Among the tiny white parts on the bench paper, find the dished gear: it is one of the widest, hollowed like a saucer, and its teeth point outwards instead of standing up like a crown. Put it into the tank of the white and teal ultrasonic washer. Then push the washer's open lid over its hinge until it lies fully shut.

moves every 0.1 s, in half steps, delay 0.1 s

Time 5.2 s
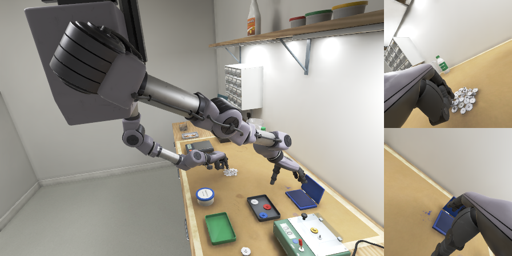C520 R585638440500600500599500513096t515488623i526605624m505606625r484606622l460602603e513543387 L530652499546586520431549447000t521456580i520454624m505456574r489460566l473462559e423581472

L500514500
hold
hold
hold
hold
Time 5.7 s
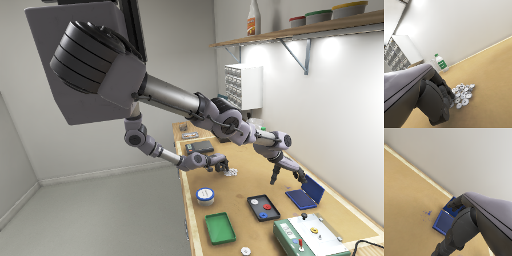C520 R585638440500600500599500513096t515488623i526605624m505606625r484606622l460602603e513543387 L530655499546587520431549447000t521456580i520453624m505456574r489460566l473462559e425581472

L497502500
L492504500
L484504499
L479502499
L477502498
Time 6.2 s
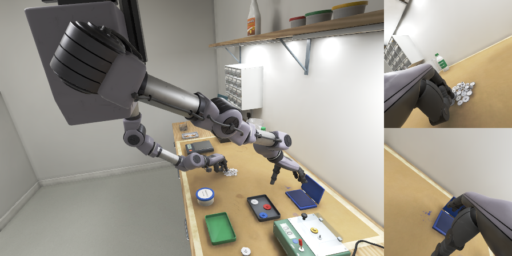C520 R585638440500600500599500513096t515488623i526605624m505606625r484606622l460602603e513543387 L528655499546587520431549447000t521456580i520452625m505456574r489460566l473462559e423581472

L477500498
L477500498
L479500499
L487498499
L497492500500498500500
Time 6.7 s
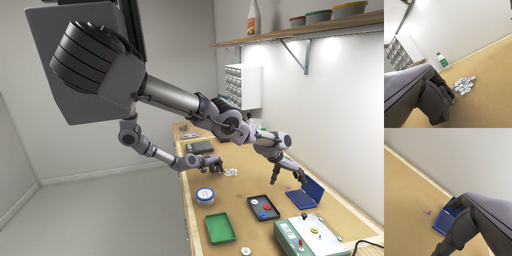C520 R585638440500600500599500513096t515488623i526605624m505606625r484606622l460602603e513543387 L522655499545587520431548447000t521456580i520453624m505456574r489460566l473462559e418580472

L503476500494486503500
L503462500487472507500
L501454499485466510500
L501456499486468512500
L501472499492480509500
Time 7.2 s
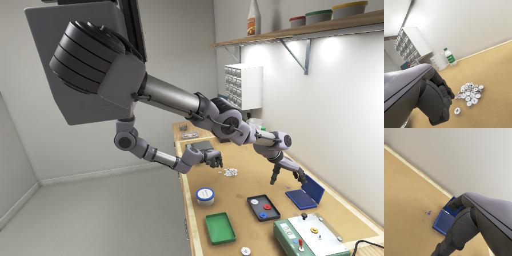C520 R585638440500600500599500513096t515488623i526605624m505606625r484606622l460602603e513543387 L522647499537591520440539430000t521456580i520454624m505456574r489460566l473462559e417580463

hold
hold
hold
hold
Lt500499507i501491503
Lt498507527i503472505
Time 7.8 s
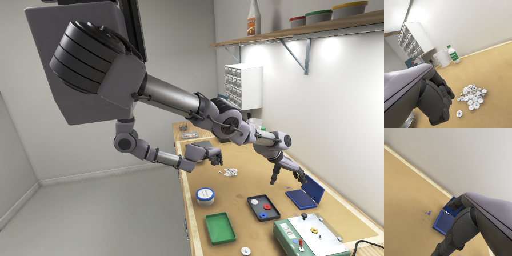C520 R585638440500600500599500513096t515488623i526605624m505606625r484606622l460602603e513543387 L522645499533592520443536426000t521456580i520454624m505456574r489460566l473462559e418581458

Lt496530542i504459504
Lt494553534i504453498
Lt496548516
Lt498528502i502480496
Lt500510499
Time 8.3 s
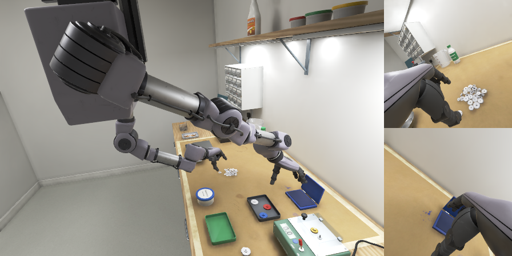C520 R585638440500600500599500513096t515488623i526605624m505606625r484606622l460602603e513543387 L522645499533592520443536426055t516501625i525405627m505456574r489460566l473462559e418581458

Lt500504499
hold
L500500500499494501500t500495501i500505501
L501504501494484506500t500491501i499509501
L503506500489476509500t500488501i499511501
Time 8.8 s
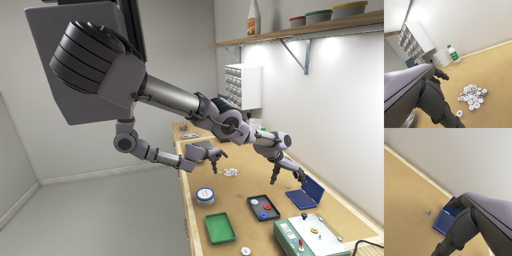C520 R585638440500600500599500513096t515488623i526605624m505606625r484606622l460602603e513543387 L522645499533592520444536425069t515511623i526397625m505456574r489460566l473462559e418581457

L503508500487472510500t500488498i499510499
L501508499487472510500t500489493i499510494
L501508499487472510500t500489489i499510490
L503508500487472510500t500490486i500510487
L503508500489472509500t500490490i500509489
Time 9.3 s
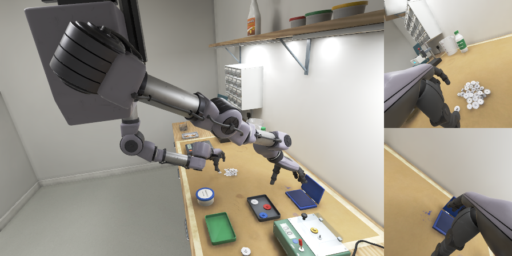C520 R585638440500600500599500513096t515488623i526605624m505606625r484606622l460602603e513543387 L522647498520597516462522410040t516491618i524416620m505456574r489460566l473462559e427582452

L503506500489472509500t500490495i500509494
L503508500487472510500t500489499i499510498
L503508500487472510500t500494500
L503506500489472512500i500505500
L501508501489472512500i500504500
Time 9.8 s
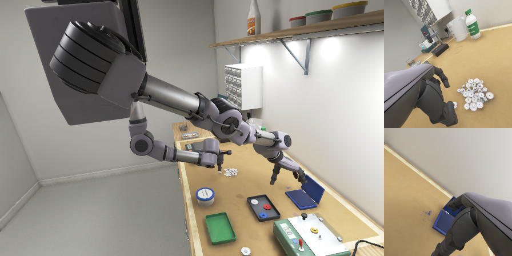C520 R585638440500600500599500513096t515488623i526605624m505606625r484606622l460602603e513543387 L522649498509599508486509401017t516476609i523431610m505456574r489460566l473462559e438583451

L503506500489474509500
L501506501490478507500t500499500
L499504501494486506500t500497500
L501500501t500497498i500504498m500500499r500500499
Lt500500499i500501500m500500499r500501500
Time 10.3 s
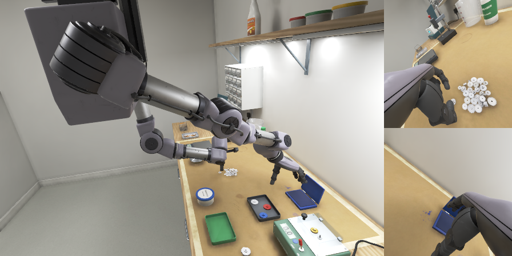C520 R586638440500600500599500513096t515488623i526605624m505606625r484606622l460602603e513543387 L522651498500600501506501400014t516474609i523435610m505456574r489460566l473462559e447582452

Lt500500499m500500501r500501500
Lt499499501i500498501m500500501r500500501
hold
Lt501498501i500497501r500499500
Lt518491503i501483507m500500511r500500503
Lt539472498i504457507m500479540r500498523l500500511
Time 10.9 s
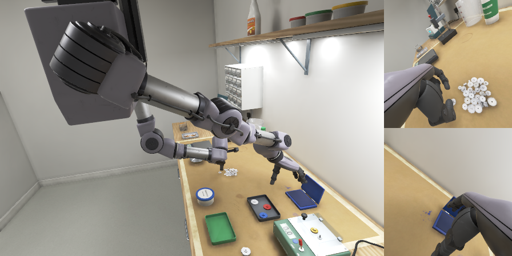C520 R585638440500600500599500513096t515488623i526605624m505606625r484606622l460602603e513543387 L522651498500600501507501400012t516472609i523434611m505457575r489460566l473462559e447582452

Lt546454485i506437494m500429548r498464551l497485536
Lt530443470i506442481m500397518r493411538l489443541
Lt500447467m500416490r492405511l483418514
Lt488467478m500460480r494436485l486433490
Lt490487491i500498499m500491492l493468482
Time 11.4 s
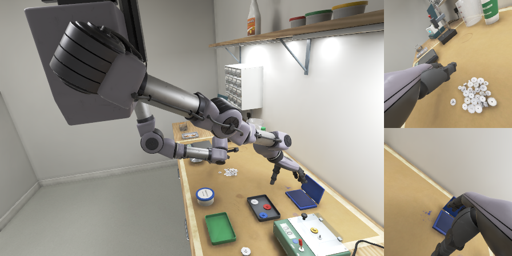C520 R585638440500600500599500513096t515488623i526605624m505606625r484606622l460602603e513543387 L522651498500600501507501400031t564404580i530360600m505356611r482372612l460396600e447582452

Lt498503503i498517515m500514509r500500499l498493493
Lt497518510i495548529m500558518r503532515l503513510
Lt488531512i492579525m500594491r507580503l511552516
Lt475542506i492577509m500583457r507588469l516577489
Lt470541497i495549498m500545452r504560447l513564461
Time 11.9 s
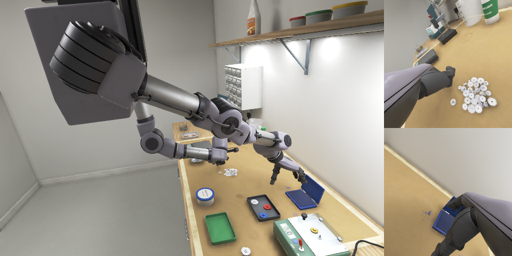C520 R585638440500600500599500513096t515488623i526605624m505606625r484606622l460602603e513543387 L522651498500600501507501400000t550419586i523419629m505432616r486421618l464414604e447582452

Lt477528496l506530458
Lt489513496i500504499m500501492
Lt493506495i501494502m500500497
L500500500501504499500t493506496i501490504r500500499
L503498500506516494500t494505495i501489505r500500499
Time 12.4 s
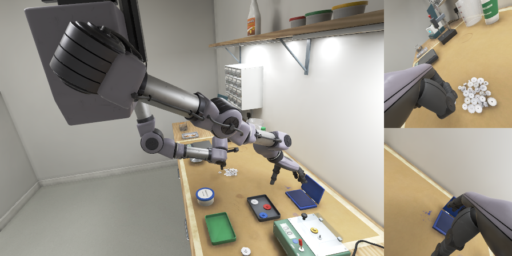C520 R585638440500600500599500513096t515488623i526605624m505606625r484606622l460602603e513543387 L522651498500600501506501400000t531450587i519465619m505456575r489460567l473462560e447582452

L503498500510524493500t494506496i501485506
L503498500513528490500t495506494i501487505
L507498501514530488500t495506495i501487505
L504498501513530490500t495505495i501485506
L504496501513530490500t495506496
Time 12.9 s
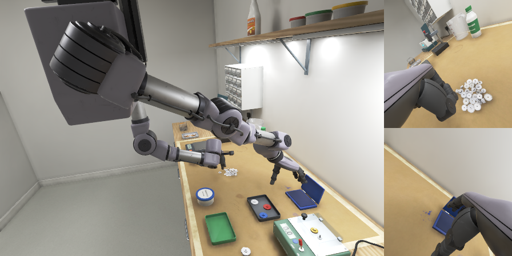C520 R585638440500600500599500513096t515488623i526605624m505606625r484606622l460602603e513543387 L524651499509599510483511402000t531454586i519465619m505456575r489460566l473462560e440583451

L504496501513528490500t496506496
L504498501513528490500t496506496
L506498503514530488500
L506498503513530490500
L504498501513528490500t496504496
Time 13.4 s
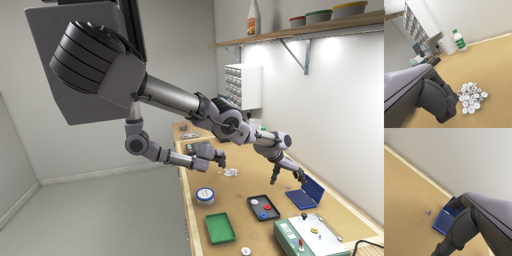C520 R585638440500600500599500513096t515488623i526605624m505606625r484606622l460602603e513543387 L526649499522596517459525412000t529459583i520456623m505456575r489460566l473462560e431583453

L504496501513528490500t499501498i500496501
L504498501513530490500t499501499i500499500
L506498503513530490500t498500499
L506498503511528488500i500498501
L504498501511528488500t498499499i500497501
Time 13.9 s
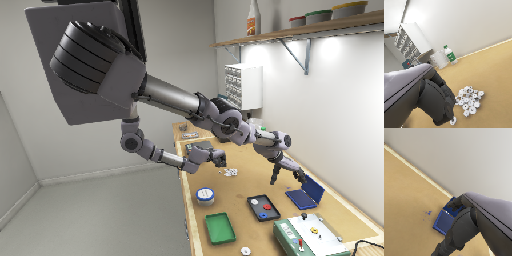C520 R585638440500600500599500513096t515488623i526605624m505606625r484606622l460602603e513543387 L528648500535591521440539430000t526459581i520454624m505456575r489460566l473462560e424582460

L503498503511528491500t498499499
L503498503510524493500t497498499i500499500
L503498503506514494500
Lt499499499
L500500500499502499500i500498501
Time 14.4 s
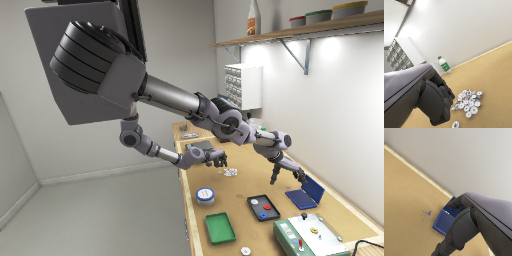C520 R585638440500600500599500513096t515488623i526605624m505606625r484606622l460602603e513543387 L529648500545587521431549446000t522457581i520455624m505456575r489460566l473462560e420580471

Lt499499499
hold
Lt499499500
L501504499
L507518493
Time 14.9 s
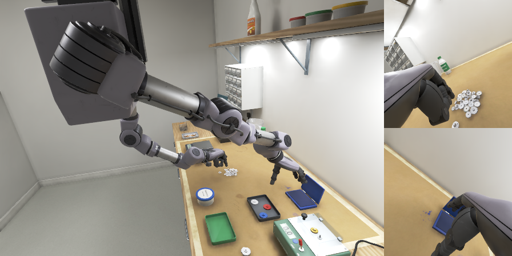C520 R585638440500600500599500513096t515488623i526605624m505606625r484606622l460602603e513543387 L529648500546587520431549446000t521456580i520453624m505456575r489460566l473462560e420580471

L510528490
L508528494
L501522499
L499518501
L500512500
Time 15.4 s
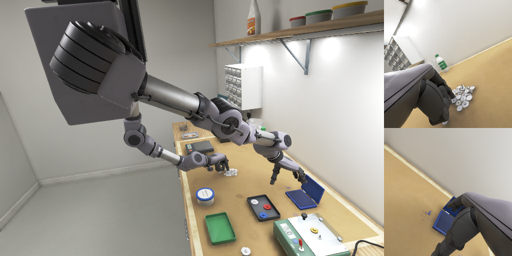C520 R585638440500600500599500513096t515488623i526605624m505606625r484606622l460602603e513543387 L530654499546587520431549446000t521456580i520453624m505456575r489460566l473462560e424581471

L500506500
L500502500501502501500
hold
L499502499500500500500
L499502499
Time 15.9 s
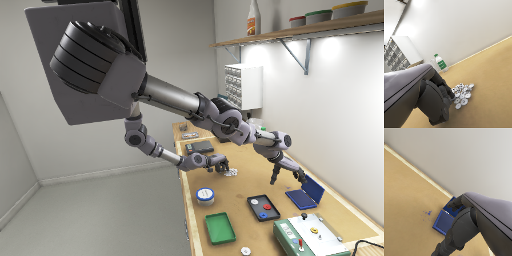C520 R585638440500600500599500513096t515488623i526605624m505606625r484606622l460602603e513543387 L530655499546587520431549447000t521456580i520453625m505456575r489460566l473462560e425581472

hold
hold
L497502500
L494504503
L490504502
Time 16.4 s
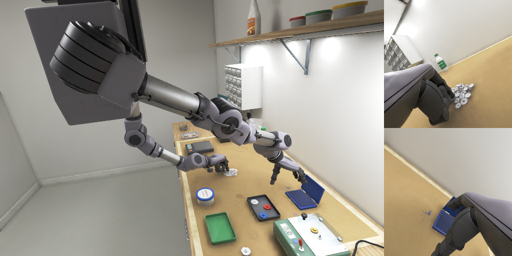C520 R585638440500600500599500513096t515488623i526605624m505606625r484606622l460602603e513543387 L530655499546587520431549447000t521456580i520452625m505456575r489460566l473462560e425581472

L487502502
hold
Li500502499
hold
hold
